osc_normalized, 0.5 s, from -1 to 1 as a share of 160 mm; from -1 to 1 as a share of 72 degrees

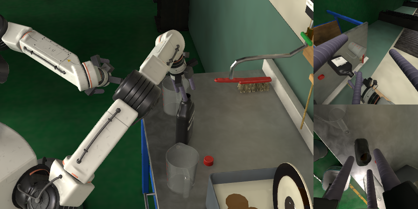R 784 -194 241, 27 -14 -95, 86 -42 31, 58. L 607 22 311, 78 26 -56, 30 63 71, 116. Camera -372 -929 1233, 63 48 -61, 61 -79 1

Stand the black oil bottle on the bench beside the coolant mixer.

[0.032, -0.018, -0.134, 0.000, 0.000, 0.000, 0.00, -0.002, -0.001, 0.001, 0.000, 0.000, 0.000, -1.00]
